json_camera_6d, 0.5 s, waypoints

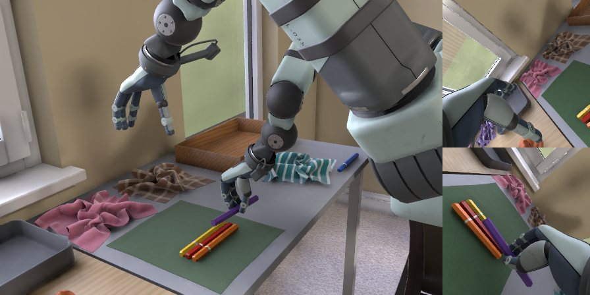R 33 128 907, 5 94 34, -84 -15 53, 10, tips 13 25 105, 17 48 106, 3 47 105, -11 45 103. L -128 -38 729, 4 94 33, 82 15 -55, 81, tips 13 10 103, 18 -89 104, 3 -89 105, -11 -90 102. Base. Camera 1223, -4 -94 -33
{"right": {"position": [0.033, 0.128, 0.907], "rotation": [-0.545, 0.308, -0.780, -0.837, -0.146, 0.527], "gripper": 0.010, "thumb": [0.013, 0.025, 0.105], "index": [0.017, 0.048, 0.106], "middle": [0.003, 0.047, 0.105], "ring": [-0.011, 0.045, 0.103]}, "left": {"position": [-0.128, -0.038, 0.729], "rotation": [0.569, -0.292, 0.768, 0.821, 0.152, -0.550], "gripper": 0.081, "thumb": [0.013, 0.010, 0.103], "index": [0.018, -0.089, 0.104], "middle": [0.003, -0.089, 0.105], "ring": [-0.011, -0.090, 0.102]}, "base": [0.000, 0.000, 0.000]}

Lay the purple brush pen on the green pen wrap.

{"right": {"position": [-0.015, 0.159, 0.879], "rotation": [-0.544, 0.305, -0.782, -0.838, -0.152, 0.524], "gripper": 0.000, "thumb": [0.012, 0.037, 0.101], "index": [0.017, 0.040, 0.103], "middle": [0.004, 0.044, 0.103], "ring": [-0.010, 0.042, 0.102]}, "left": {"position": [-0.128, -0.038, 0.729], "rotation": [0.570, -0.292, 0.768, 0.821, 0.151, -0.551], "gripper": 0.081, "thumb": [0.013, 0.010, 0.103], "index": [0.018, -0.089, 0.104], "middle": [0.003, -0.089, 0.105], "ring": [-0.011, -0.090, 0.102]}, "base": [0.000, 0.000, 0.000]}
